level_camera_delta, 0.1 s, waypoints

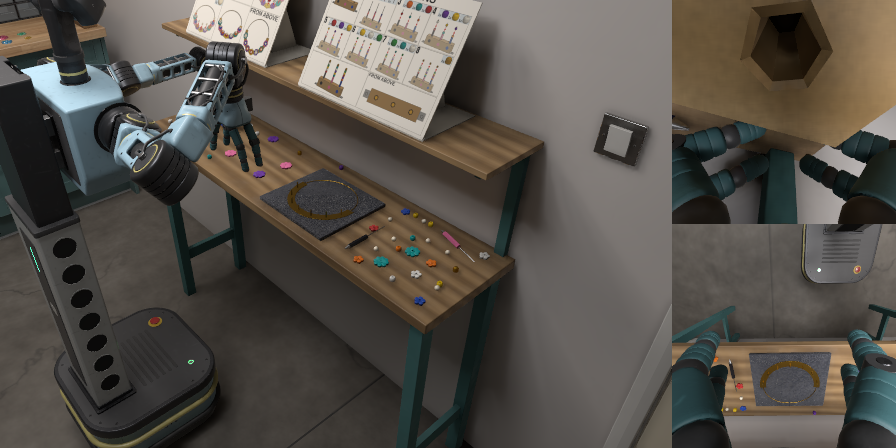R -227 635 1163, 0 100 0, -67 0 74, 112, tips 19 -66 131, 19 66 131, -19 66 131, -19 -66 131. L -431 901 2018, 15 94 32, -91 0 41, 25, tips 19 21 109, 19 -21 109, -19 -21 109, -19 21 109. Base. Camera 1706, 0 58 81, 100 -1 0

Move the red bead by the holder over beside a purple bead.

R499500501500500499500r500500500 L500505501501499500499t500501500i500500500m500499500r500500500 B500500500
